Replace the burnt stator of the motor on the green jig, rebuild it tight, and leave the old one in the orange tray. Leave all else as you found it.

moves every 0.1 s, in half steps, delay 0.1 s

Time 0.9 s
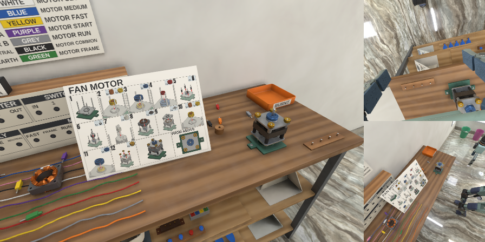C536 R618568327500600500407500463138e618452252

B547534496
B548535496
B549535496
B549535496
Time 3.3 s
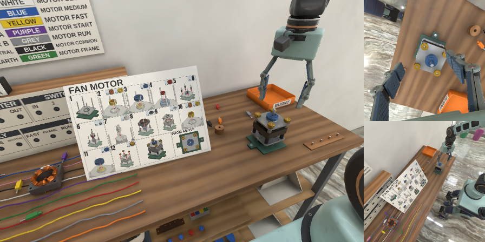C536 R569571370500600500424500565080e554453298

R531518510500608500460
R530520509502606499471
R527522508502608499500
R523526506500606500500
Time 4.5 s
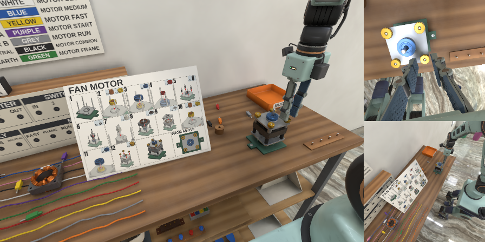C536 R581586374500600500590500544029e547460315

hold
hold
R500504500
R501508502
R501516502
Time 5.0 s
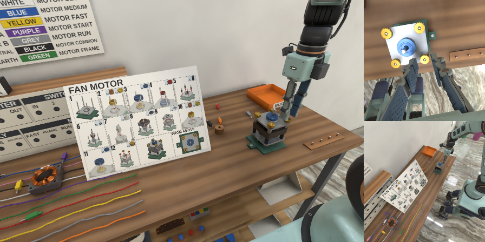C536 R581586374500600500590500544029e547460314

R500522500500500500480
R500516500
R500506500
hold
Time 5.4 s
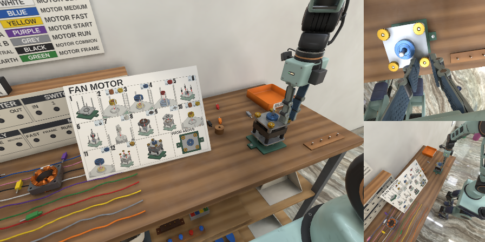C536 R581590374500600500590500544020e547461317

hold
hold
R500500500500492500500
R500500500500450500500
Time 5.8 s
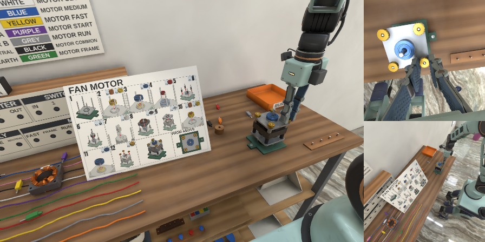C536 R581590374500600500590500544018e547461317

R500500500500404500500
R500500500500384500500
R500500500500384500500
R500500500500380500500
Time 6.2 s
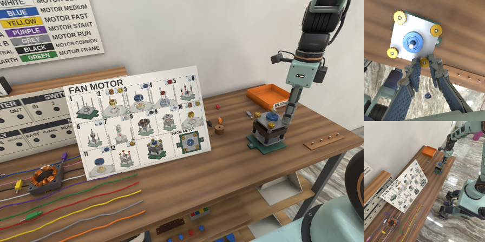C536 R581590374500600500550500587018e551460316

R500500500500380500500
R500500500500380500500
R500500500500382500500
R501500502500380500500
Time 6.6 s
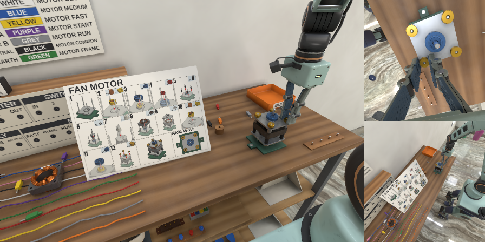C536 R581590374500600500463500593018e557459314

R501500502500382500500
R501500502500384500500
R501500502500382500500
R499500503500380500500
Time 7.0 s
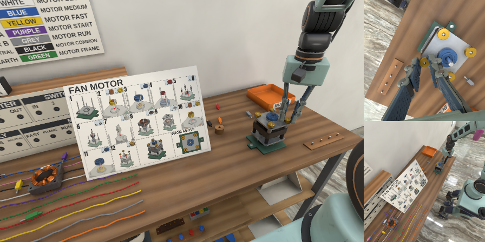C536 R581590373500600500404500529018e562459313

R499500503500382500500
R498500501500382500500
R498500501500380500500
R498500501500380500500
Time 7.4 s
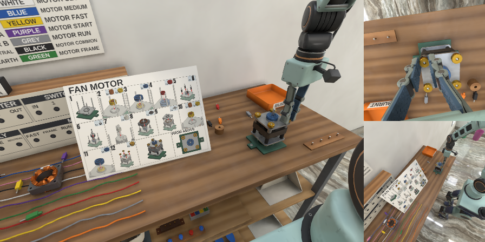C536 R581590373500600500418500443018e567459312

R498500501500382500500
R498500501500388500500
R498500501500402500515
R498500501500440500507
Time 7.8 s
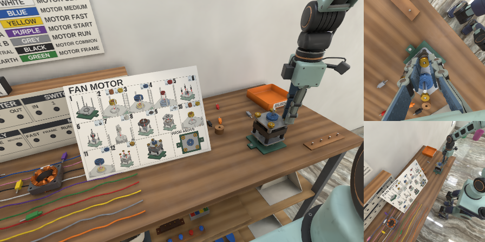C536 R581590374500600500491500400018e572459311

R500500500500480500500
hold
R499500498500508500500
R499494498500550500500
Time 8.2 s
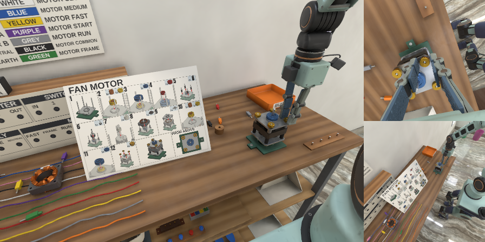C536 R581590374500600500519500402026e573459311

R500486500500596500500
R500482500500616500500
R500484500500618500500
R501488502500618500500
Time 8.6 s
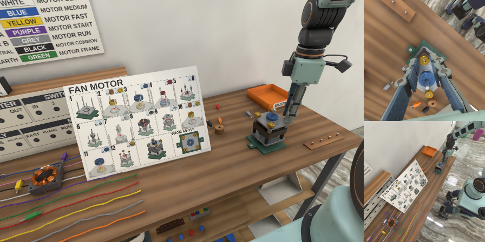C536 R581587374500600500460500408026e569458310

R500494500500620500500
R500498500500620500500
R500500500500618500500
R500500500500618500500
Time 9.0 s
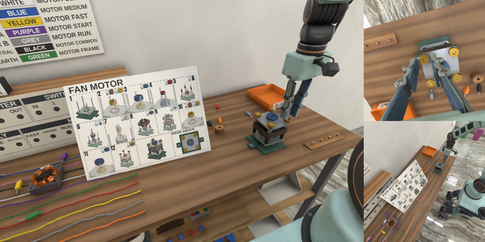C536 R581585374500600500403500474026e564457310

R500500500500618500500
R500500500500620500500
R500500500500622500500
R500500500500620500500
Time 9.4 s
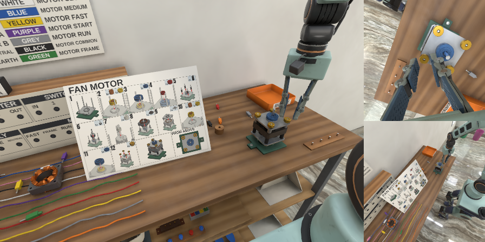C536 R581585374500600500419500559026e560457311

R500500500500616500500
R500502500500618500500
R500504500500620500500
R500512500500618500500
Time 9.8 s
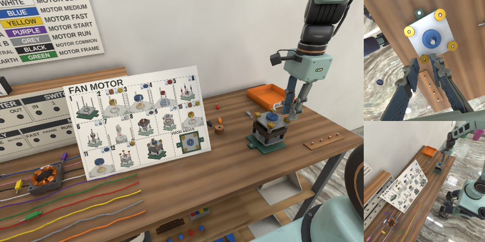C536 R581586374500600500497500600026e556458312

R500518500500616500500
R500518500500606500500e484508516
R500514500500586500483
R500508500500550500500
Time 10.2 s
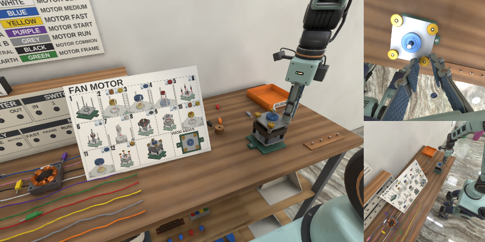C536 R581589374500600500573500569026e551460315

hold
R500500500500502500500
hold
hold
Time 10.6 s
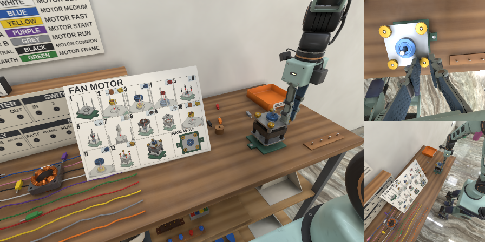C536 R581590374500600500586500551018e550460316

R500500500500490500500
R500500500500450500500
R500500500502406499500
R500500500502386499500
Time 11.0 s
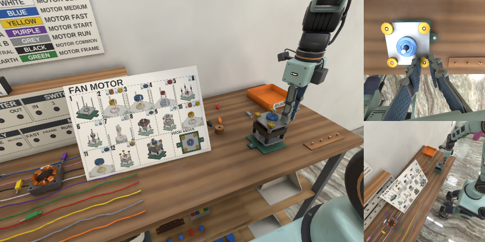C536 R581590374500600500577500564018e551460316

R500500500500382500500
R500500500500380500500
R500500500500384500500
R500500500500382500500
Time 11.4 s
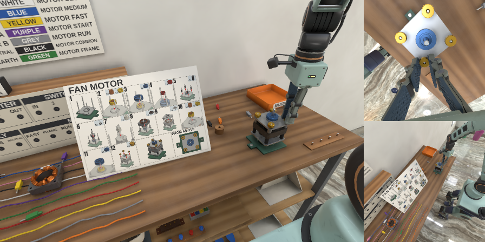C536 R581590374500600500500500600018e556459314

R500500500500382500500
R500500500500382500500
R500500500500380500500
R500500500500382500500
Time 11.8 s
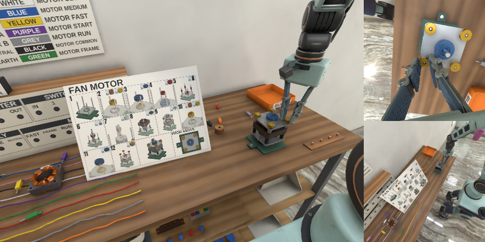C536 R581589374500600500422500562018e562458313

R500500500500382500500
R500500500500382500500
R500500500500382500500
R500500500500382500500
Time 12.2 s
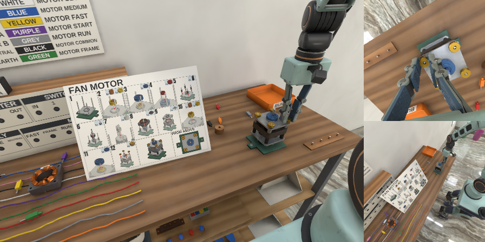C536 R581589374500600500403500477018e566458312

R498500501500382500500
R498500501500382500500
R498500501500382500500
R500500500500396500500
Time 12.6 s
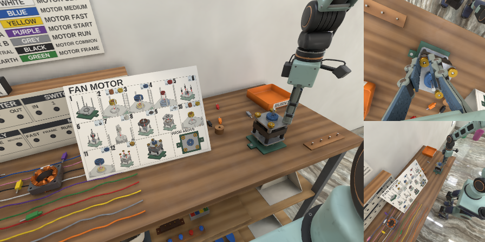C536 R581589374500600500457500410018e571459311

R500500500500416500514
R500500500500450500507
hold
hold
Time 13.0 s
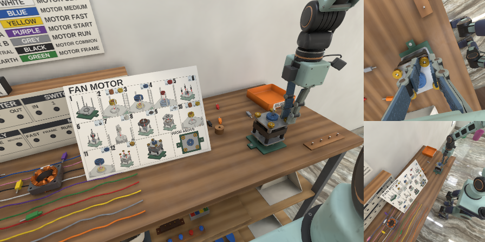C536 R581589374500600500517500402024e574459310

hold
hold
R500494500500550500500
R499488498500600500500
R499484498500616500500
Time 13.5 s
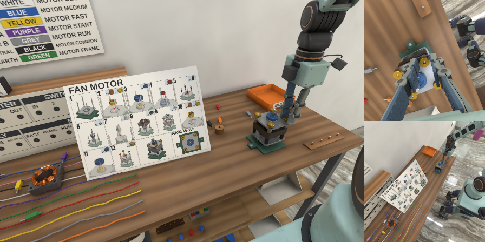C536 R581589374500600500503500400025e573459310

R500484500500618500500
R501488502500618500500e485496496
R500492500500620500500
R500498500500620500500
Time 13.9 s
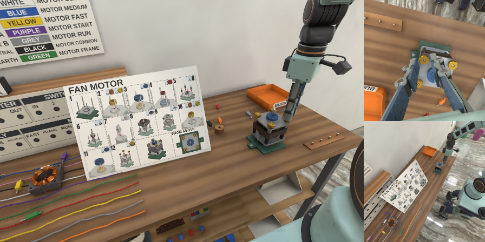C536 R581586374500600500425500434025e568457309

R498500501500618500500
R500500500500618500500
R500500500500620500500
R500500500500618500500
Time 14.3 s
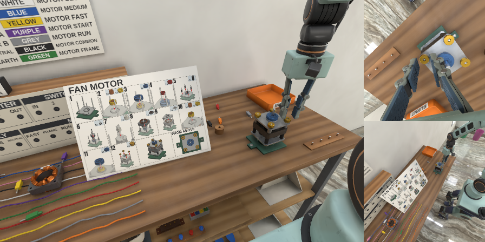C536 R581585374500600500402500519025e564457309

R500500500500618500500
R500500500500620500500
R500500500501618502500
R500502500501620502500
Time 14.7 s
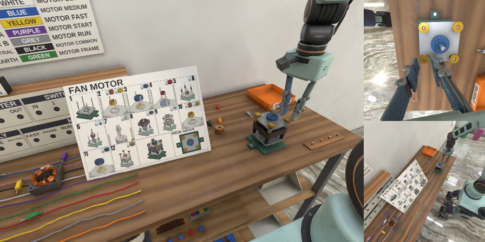C536 R581585373500600500453500588025e560457311

R500506500500618500500
R500512500500618500500
R500516500500616500500
R500516500500602500500
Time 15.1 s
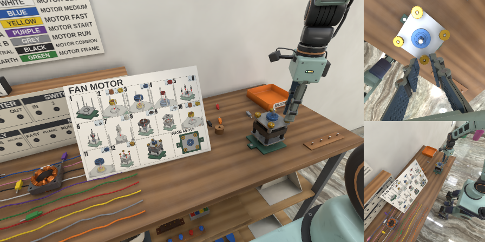C536 R581587374500600501541499591025e556458312

R500514500500586500484
R500508500500552500500
hold
hold
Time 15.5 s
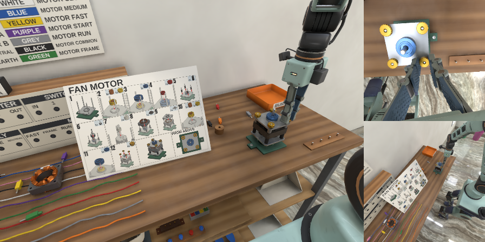C536 R581589374500600500586500551019e552460315

hold
hold
R500502500500492500500
R500502500500450500500
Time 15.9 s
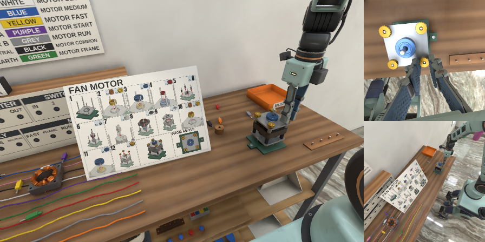C536 R581589374500600501586500550018e552460315

R500502500500404500500
R500502500500386500500
R500500500500380500500
R500500500500380500500
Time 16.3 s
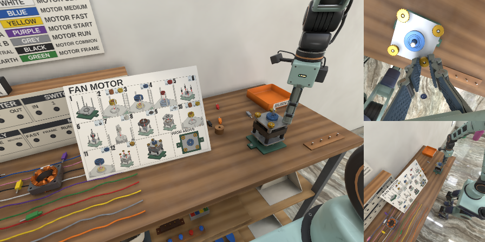C536 R581589374500600500544500590018e555459314

R500500500500378500500
R500502500500382500500e530498494
R500502500500384500500
R500500500500380500500
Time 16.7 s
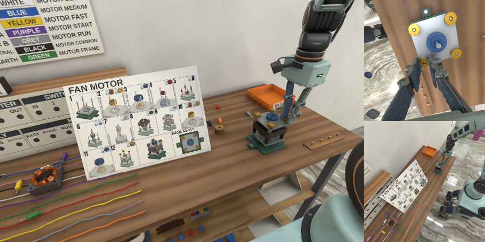C536 R581589374500600500457500590018e561459313

R500500500500380500500
R500500500500382500500
R500500500500382500500
R500502500500380500500
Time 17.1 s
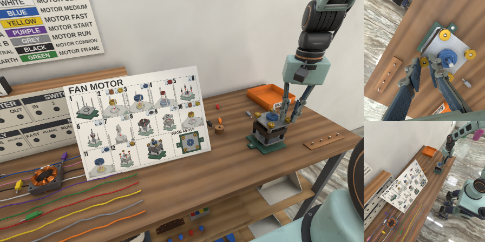C536 R581589374500600500403500523018e566458312

R500502500500380500500
R500502500500380500500
R500502500500380500500
R500502500500380500500
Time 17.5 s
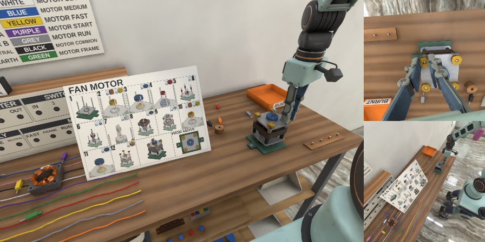C536 R581589374500600500421500438018e570459311

R500502500500384500500
R500502500500394500500
R500502500500414500514
R500502500500448500508
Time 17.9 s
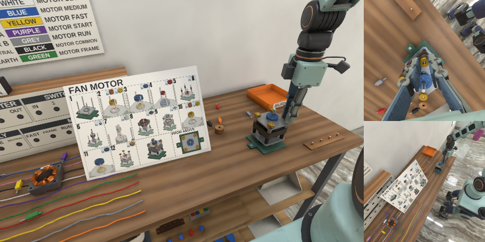C536 R581589374500600500495500400017e575459310

hold
hold
R499498498500508500500
R500492500500550500500
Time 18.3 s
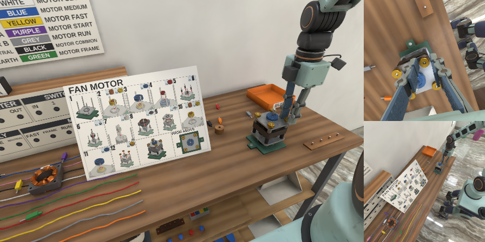C536 R581590374500600500518500402026e577459310

R500488500500594500500
R500484500500614500500e478492493
R500484500500620500500e480494492
R500490500500618500500
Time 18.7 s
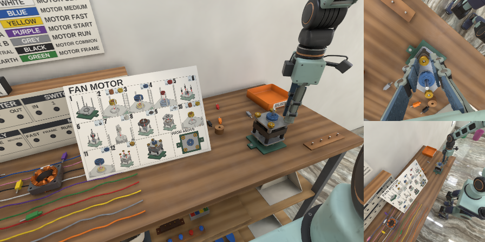C536 R581587373500600500460500408026e573458309

R498494501500618500500
R498496501500618500500
R500498500500618500500
R502500499500618500500
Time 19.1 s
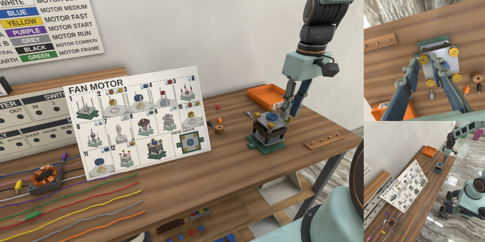C536 R581585374500600500401500485026e567457309

R500500500500620500500
R500500500500618500500
R500500500500618500500
R500500500500620500500
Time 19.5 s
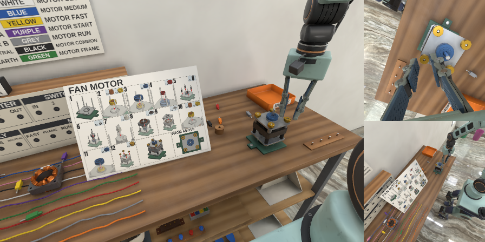C536 R581585374500600500419500559026e564457309

R500500500500620500500
R500502500501616502500
R500506500501620502500
R500512500500618500500
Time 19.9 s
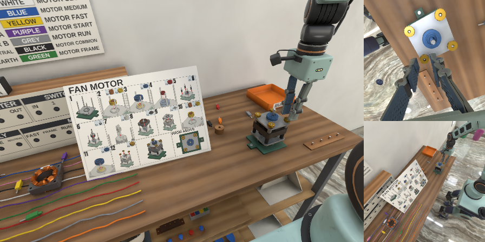C536 R581585374500600501497499600026e559457310

R500516500498616501500
R500516500500606500500e487506516
R500514500500586500483
R500508500500550500500
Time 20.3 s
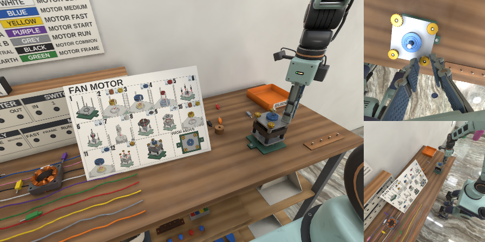C536 R581589374500600500578500562026e555459314

hold
hold
hold
hold
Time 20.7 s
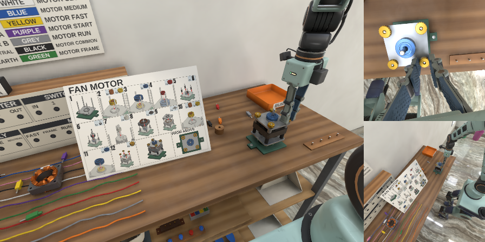C536 R581589374500600500586500550019e555459315

hold
hold
R500500500500450500500
R500500500500400500500
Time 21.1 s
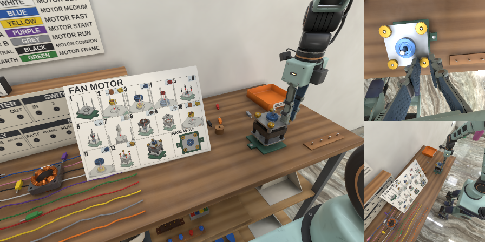C536 R581589374500600500584500555019e555459315

R500500500500384500500
R500500500500382500500
R500500500502380499500
R500500500500382500500
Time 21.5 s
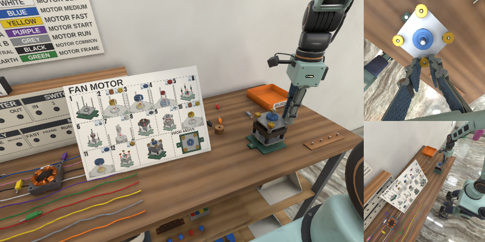C536 R581589374500600500511500599019e559459314

R500500500500382500500
R500500500500382500500
R500500500500380500500
R500500500500380500500
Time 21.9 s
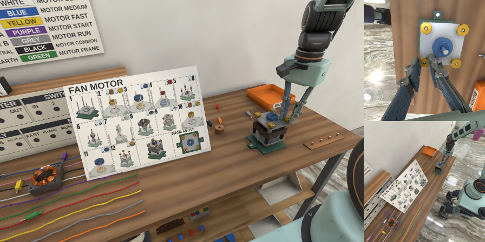C536 R581589374500600500429500571019e564458312

R500500500500382500500
R500500500500380500500
R500500500500382500500
R500500500500380500500e529502493
